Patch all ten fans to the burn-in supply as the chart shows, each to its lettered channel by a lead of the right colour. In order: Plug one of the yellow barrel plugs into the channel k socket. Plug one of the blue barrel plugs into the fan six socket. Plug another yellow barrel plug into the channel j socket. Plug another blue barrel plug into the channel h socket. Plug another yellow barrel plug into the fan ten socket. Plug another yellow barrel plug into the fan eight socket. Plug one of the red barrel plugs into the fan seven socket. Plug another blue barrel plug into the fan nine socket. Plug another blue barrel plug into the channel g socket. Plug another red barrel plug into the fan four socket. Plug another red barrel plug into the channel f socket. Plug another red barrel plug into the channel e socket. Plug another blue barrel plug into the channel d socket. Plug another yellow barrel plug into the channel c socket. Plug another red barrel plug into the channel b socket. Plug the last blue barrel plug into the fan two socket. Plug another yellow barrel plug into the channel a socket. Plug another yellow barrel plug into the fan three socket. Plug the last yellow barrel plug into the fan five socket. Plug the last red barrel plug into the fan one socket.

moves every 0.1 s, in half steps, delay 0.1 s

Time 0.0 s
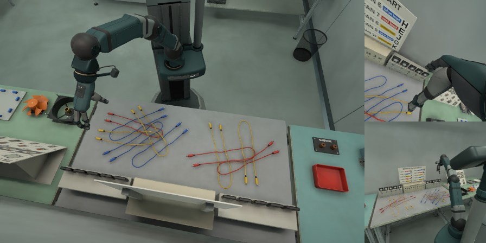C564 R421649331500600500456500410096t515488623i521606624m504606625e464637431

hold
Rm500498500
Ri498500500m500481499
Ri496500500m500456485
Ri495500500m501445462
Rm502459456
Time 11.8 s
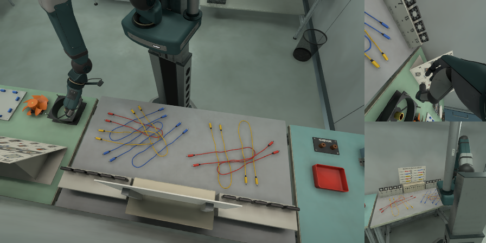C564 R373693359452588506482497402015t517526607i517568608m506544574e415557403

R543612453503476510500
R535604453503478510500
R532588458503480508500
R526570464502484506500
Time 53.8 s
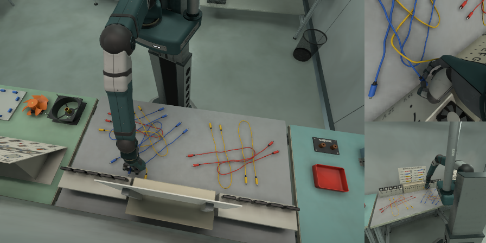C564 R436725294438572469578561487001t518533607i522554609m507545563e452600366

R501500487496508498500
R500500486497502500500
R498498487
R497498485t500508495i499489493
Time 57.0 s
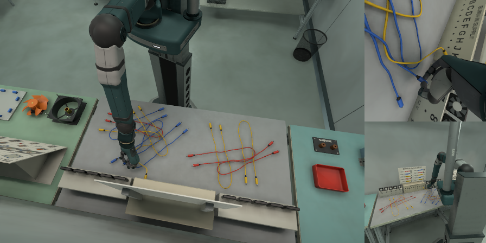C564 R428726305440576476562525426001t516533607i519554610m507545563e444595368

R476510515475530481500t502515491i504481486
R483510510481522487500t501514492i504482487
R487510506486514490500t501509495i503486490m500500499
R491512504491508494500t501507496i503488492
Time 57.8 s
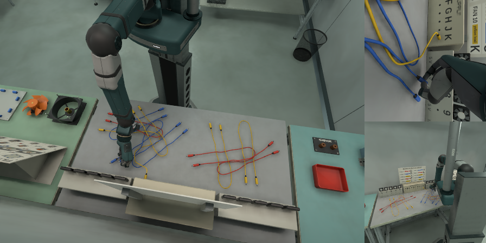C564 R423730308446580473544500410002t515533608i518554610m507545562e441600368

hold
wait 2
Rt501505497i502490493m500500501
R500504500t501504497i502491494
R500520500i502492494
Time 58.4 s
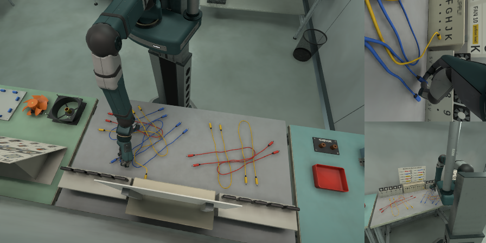C564 R423731308446580473545501410002t515533608i518554610m507545563e441601368

R500536500t502503497i502493495m500499502
R500528500t501503498m500499503
Ri501493496m500499503
Rt501502498m500500503
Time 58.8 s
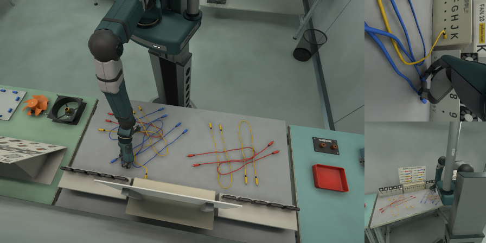C564 R423735307446580473545500410001t516533607i520555610m507544565e441605367

R501506502500500500500
Rt502503498
hold
Rt502505497i502491494
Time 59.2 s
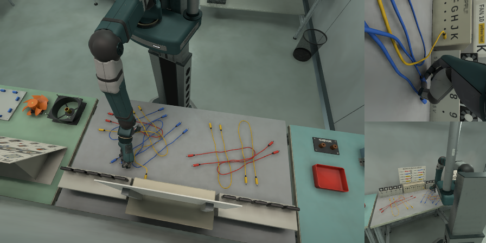C564 R423735307446580473545500410002t516533607i519554610m507544567e441605367

Rt502510495i502487492
R498502501t502515491i502483488m500500498
R500490503t502516491i501483488m500500497
R500472500501498502500i503482487
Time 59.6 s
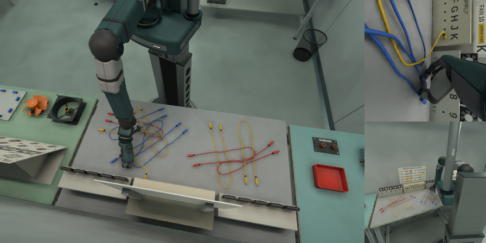C564 R423735307446580473545500410001t516533607i520554609m507544566e441605367

R506458498510490507500t502512493i502485490m500501497
R517454496522478517500t502508495i502489493
R525460494531466522500i502488492
R531468492538456527500
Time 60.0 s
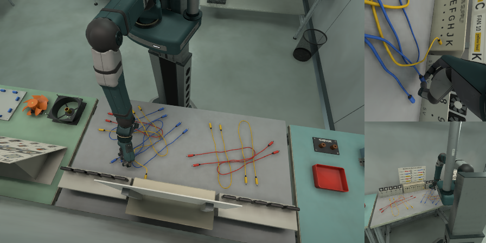C564 R426726307442578475554514417002t516533608i518554610m507545563e442596368

R535474490541450527500
R533476491542448524500t501510494i502487492
R534476493539448521500t501512493i501486490
R532482490537450518500t501513492i502484489
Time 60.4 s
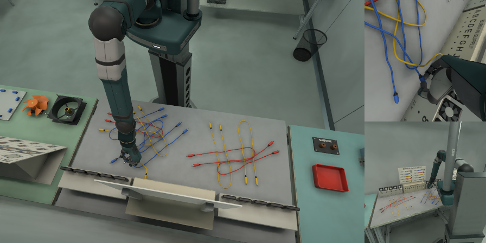C564 R433721305437573475574547451002t517533608i519554610m507545563e448589369

R523500477529460514500t502515491i504483488
R513518466520472508500t502516490i504482486
R503526463511484505500t503517490i504482487
R500526468i504482487
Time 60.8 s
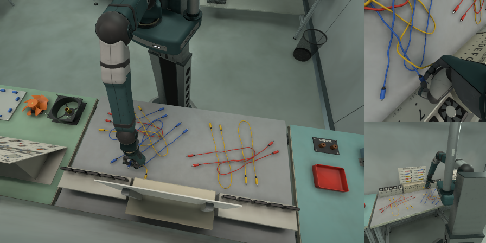C564 R437722299438573471578560484002t516533608i518554610m507545563e452594367

R499518478
R500510486500500500500
R500506493t502513492i503485490
Rt501509494i502489493
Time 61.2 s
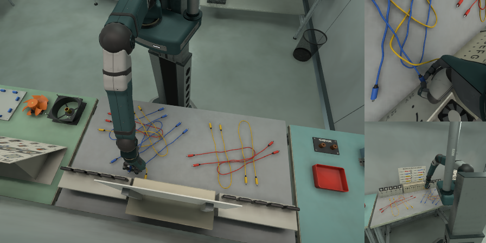C564 R436725295438573471578561484002t517533608i519554610m507545563e452599366

Rt501508495
hold
hold
hold
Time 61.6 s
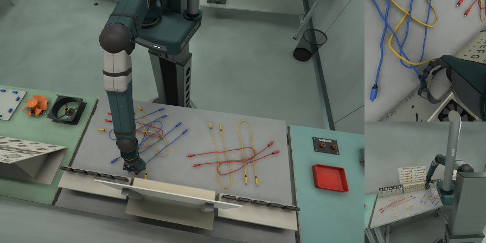C564 R437725295438573471578561484001t517533607i522553610m507545563e452599366

hold
hold
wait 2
R498500497493502500500
R497498492486502500500
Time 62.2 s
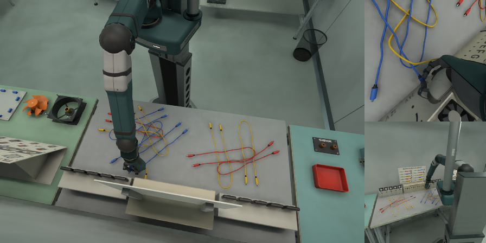C564 R436725295438572471578560484001t517533607i522553610m507545563e451599366

R499498491478502501500
R499496488476502500500
R499498488478502501500
R500500490481502501500
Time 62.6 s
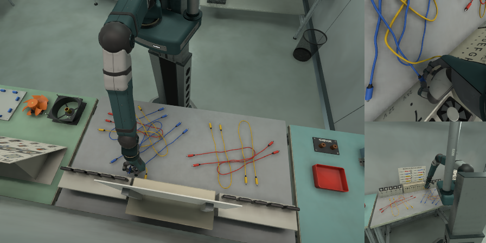C564 R436725292437567461577557473001t517533607i522553610m507545563e451598366

R499500488487502499500
R499498488
R498498487
R498498487498500501500t502509495
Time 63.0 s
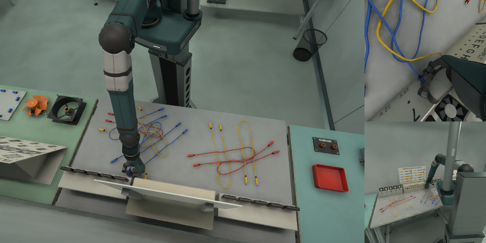C564 R436725290436564457577555468001t517533607i522554610m507545563e451599366

R495498486t501510494i499488491
R497496485t501512493i499486490
R498496487t501513493i500484489
Rt501514492i502482487
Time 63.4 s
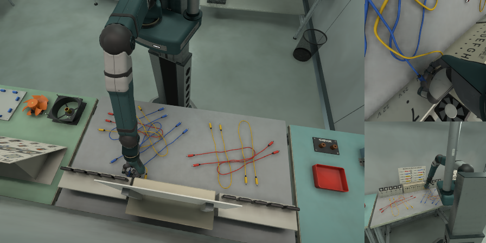C564 R436725289436564457577555468002t518534607i520555610m507545563e451600366

Rt501516491i503481486
hold
hold
R496494488506498501500
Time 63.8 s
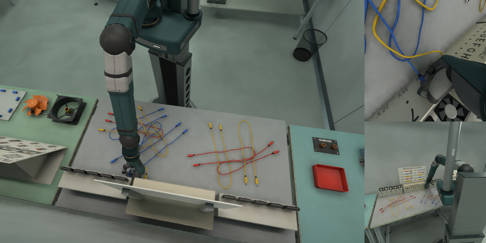C564 R436725289436564457577555468002t518533607i519555610m507545563e451600366

R495494486511496502500
R494492485511496502500
R494492485508496501500
R493492480506498501500t499516491
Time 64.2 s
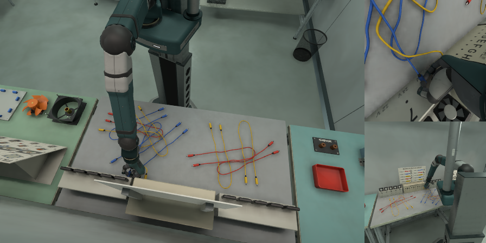C564 R436725288437566460577558475002t519533607i519555610m507545562e451601366

R494492477
R493492473t501516490
R492492471
hold
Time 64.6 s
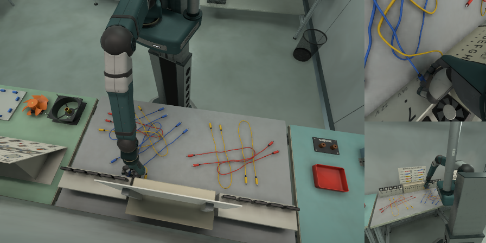C564 R436725288437567461577559477002t519533607i519555610m506545562e452602366

R490492473
hold
hold
hold
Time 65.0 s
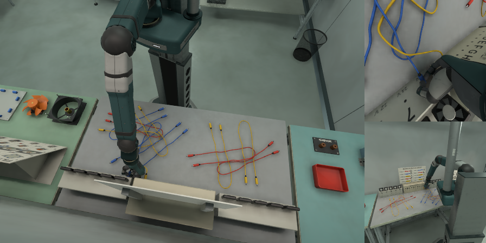C564 R436725288437567460577560478002t520533607i519554610m506545562e452602366

hold
hold
hold
hold
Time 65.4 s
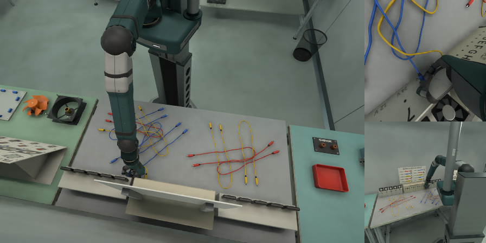C564 R436725288437567460577560478002t520533607i519554610m506545562e452602366

R491492480
R491492484
R491492491
R493492497
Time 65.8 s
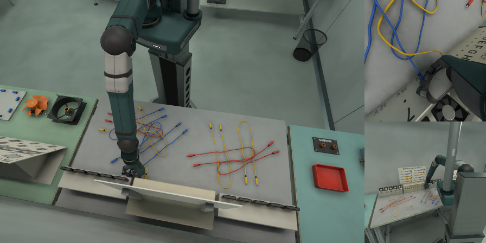C564 R436725288437567460577560478002t520533608i519554610m506545562e452601366

R495494503
R496494505
R497494507
Rt500513493i503485490
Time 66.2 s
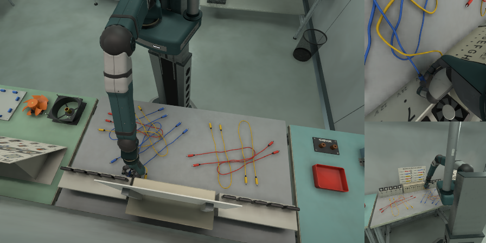C564 R436724288437567460577559477002t519533608i519555610m507545563e452600366

R495496503t501504498i501494497
R495496503t501498500i500501500
Rt501496500i500503499
Rt501494501i500504499
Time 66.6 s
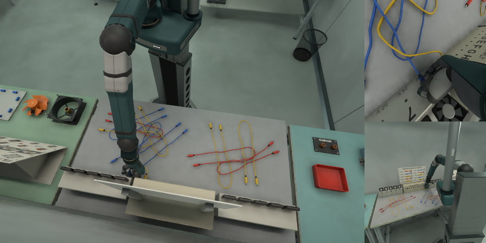C564 R436724289437567461577559476003t519533607i518556611m507545563e451600366

R501500502t499494500i499510497m500499505
Rt499500499i499509497m500498507
Ri499504498m500498507
Rt499503499i500499499m500500506
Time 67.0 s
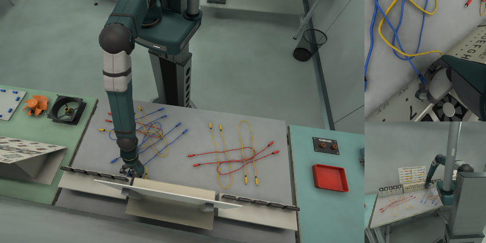C564 R435724289437567461577559476012t519527607i518565608m507544567e451600366

Rm500500505
hold
Ri500499500
hold
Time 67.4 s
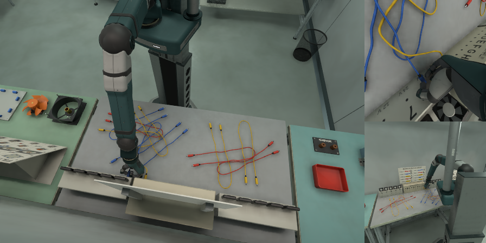C564 R436724289437567461577559476008t518530606i518564607m507543574e451600366

R500500500500498500500
R498502501502494503500
R498504504505488507500
R497504507506486505500
R497504507506486505500
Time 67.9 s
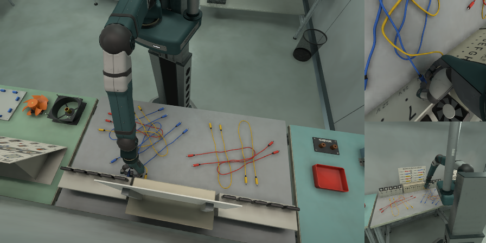C564 R435724289437566458577562482008t518530606i518564608m507543574e451600366

R499504506505488504500
R500502503502492503500
R498500501501496502500
R498500501
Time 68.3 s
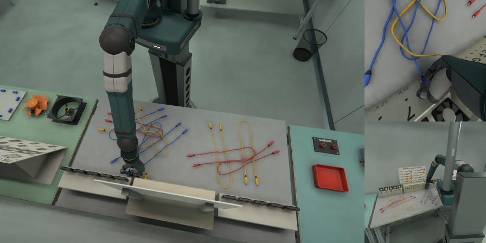C564 R435725290438565456576565490008t518530606i518564608m507543574e451600366

hold
Rt500504500i500495500
hold
Rt500504500i501495500
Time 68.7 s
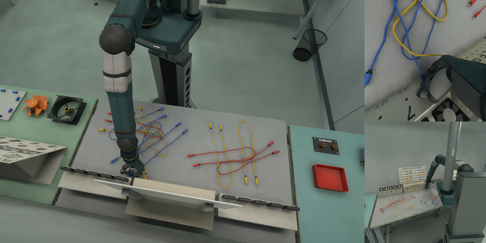C564 R435725290438565456576565490005t518532606i518561608m507543574e451600366

Ri501495500
Rt500499500i501495500
Rt500500499i500498499
Rt501506496i501494496m500500498
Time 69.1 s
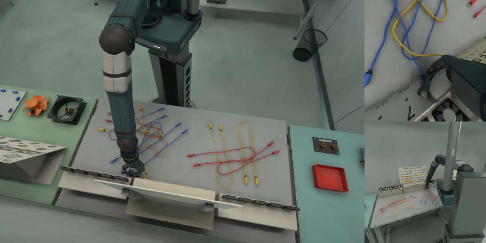C564 R435725290438565456576565490002t518533607i519557608m507543574e451600366

Rt501513493i502490493m500500497
Rt501513493i502489492m500500497
Rt502515492i503486492m500500497
Rm500500497
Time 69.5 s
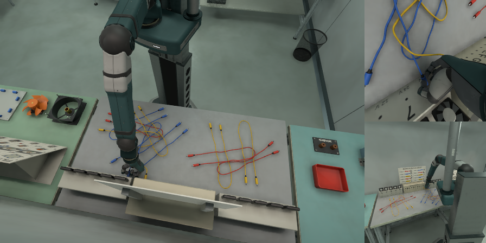C564 R435725290438565456576565490000t518534606i522556607m507543571e451600366

Rm500500497
Rt502511495i502490494m500500497
Rt501507497i501494497m500500497
Rm500500497
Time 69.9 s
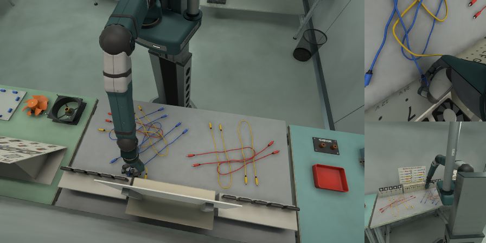C564 R435725290438565456576565490000t518535606i518556608m507544567e451600366

Rm500500497
hold
hold
R500496497504502499500i501493496m500501499
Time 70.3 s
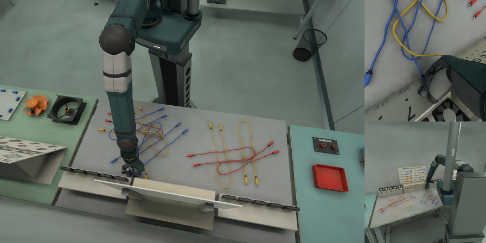C564 R435725290438565456576565490001t518535606i518557608m507544564e451600366

R499494496508504497500
R499496491506502498500m500501499
R499496488504502499500t501509496i502491495
R498496487t500510495i502490494
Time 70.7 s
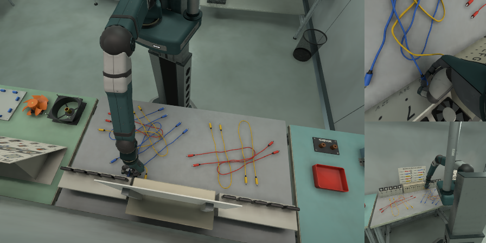C564 R435725290438568460576564492001t519535606i518557608m507545563e451601366

R497496485t500511494i503488493
R496498483t500513494i503487492
R496496483t500514493i503486491
R498496487
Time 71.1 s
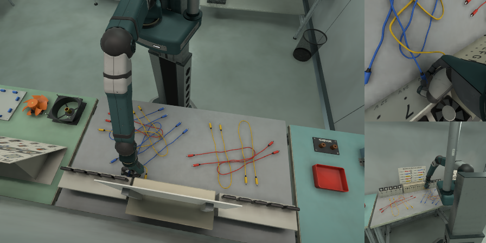C564 R435725288438568461576564492000t520536606i518557608m507545563e451603366

Rt499513493i503485490
hold
hold
R497496485500498500500
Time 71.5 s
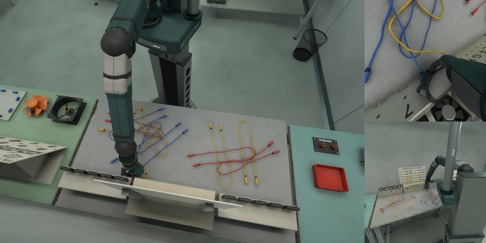C564 R435725288438568461576564492000t521536606i520557608m507545563e451603366

R497496482
R497496485
hold
hold
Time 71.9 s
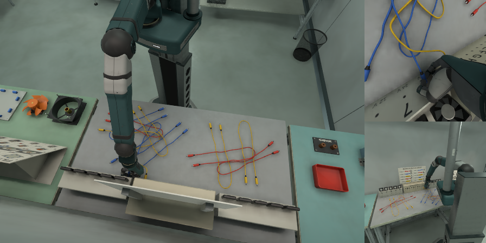C564 R435725288439568460576565493000t521536606i520557608m507545562e451604366

R496496483497502500500
R496496481
R496496481497502500500
hold
R496496481497504500500
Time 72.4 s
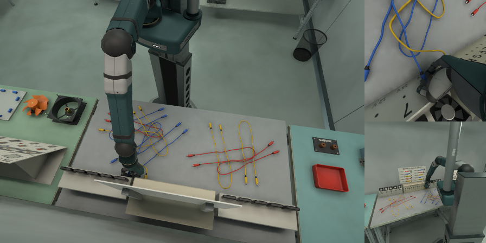C564 R435725287439568460576565493000t521536606i520557608m506544562e451604366

hold
hold
R496496488
R497496495
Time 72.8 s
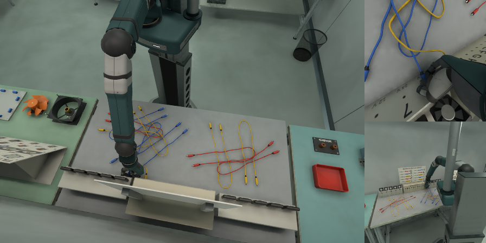C564 R435725287439568459576564492000t521535606i520556608m506544562e451604366

R497496500
R498496504500502500500
hold
R500498503t499510494i501489493
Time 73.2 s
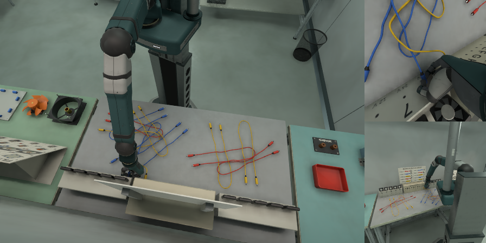C564 R435725288438567459576564492000t520536606i520557608m507545563e451602366

Rt500504498i500496498
Rt501499500i501501500
Rt501496502i501503500
Rt501494501i501505499
